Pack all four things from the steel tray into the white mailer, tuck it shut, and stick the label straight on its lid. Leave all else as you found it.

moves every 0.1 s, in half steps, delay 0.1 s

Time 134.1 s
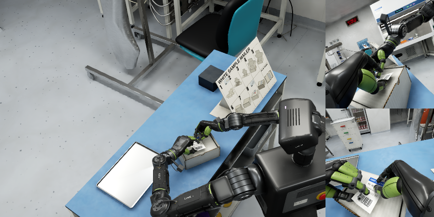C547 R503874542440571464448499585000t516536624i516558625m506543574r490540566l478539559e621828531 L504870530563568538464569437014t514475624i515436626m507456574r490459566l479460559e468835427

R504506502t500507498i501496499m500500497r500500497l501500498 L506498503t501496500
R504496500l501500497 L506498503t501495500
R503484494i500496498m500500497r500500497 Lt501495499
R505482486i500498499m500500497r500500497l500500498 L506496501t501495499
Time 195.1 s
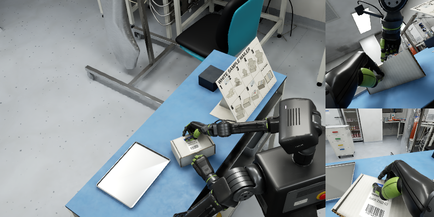C547 R490875545436575484457482589004t523537621i515569625m507543575r490541566l479539559e608833523 L504884521465554576533583456000t510456623i517451625m507455563r490457556l478459551e482853419

R525516444t483479504e522528494
R521516446t483477504i501489499e517526492
R513514469t483475503i500496500e508516495 Lt509484493i502509495
R505510486t483473502i500499500e500506498 Lt508490496i501504498m500501501r500500501l500500501
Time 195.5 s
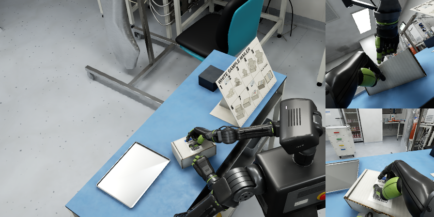C547 R494874534436575485458482589006t518535622i515569625m507543575r490541566l479539559e613837523 L505884521465554576533583456000t509447619i520466618m507455563r490457556l478459551e482853418

R501504494t483472501i500501500e498498500 Lt508495499i500501500m500501502r500501502l501500502
R501496494t484472500 Lt507500501i499497501m500501503r500501503l501501502
R508490499t486477499 Lt507503503i499494503m500501504r500501503l501501503
R516486505 Lm500501505r500501503
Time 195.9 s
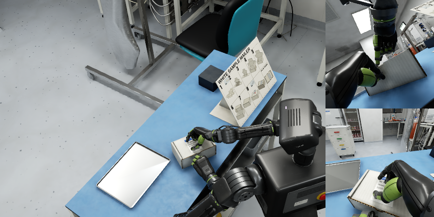C547 R494872533436576484458482589024t510518625i515569625m507543575r490541566l479539559e613837524 L504884521465554576533583456000t508449620i519461621m507456564r490458558l479459553e482853418

R537490515t493491499 Lr500501503l500501502
R552496519t499499500 Lm500500503l500501502
R543508514t509513501 Lt508499501i500499500m500500503
R527518506t512517501e520506502 Lr500500501
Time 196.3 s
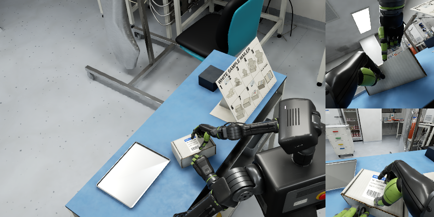C547 R502871537437576485458483589035t504507624i515569625m507543575r490541566l479539559e619836526 L504884521465554576533583456000t508450621i519459622m507456568r490459562l478461556e482854419

R512526503t509518500e508508497
R504528502t505515499e499512492 Lt507506503i498490504m500500502r500500501l501500501
R502524500t500511498e497512492 Lm500500503r500500502l501500502
Rt496507499 Lm500500503r500501503
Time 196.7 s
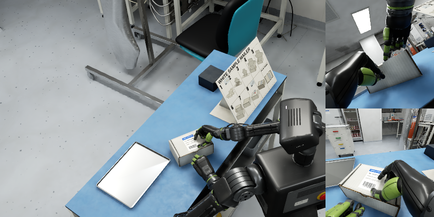C547 R504874537436576484457483589015t522526624i515569625m507543575r490541566l479539559e622838527 L504884521465554576533583456000t507452622i518458622m507456570r490459563l479461557e482853419

R500512502t493503499 Lm500500503l500500502
Rt491500500i499500500
R502512502t490499500
Rt488498500
Rt488497500
Rt487496500
Rt485495501
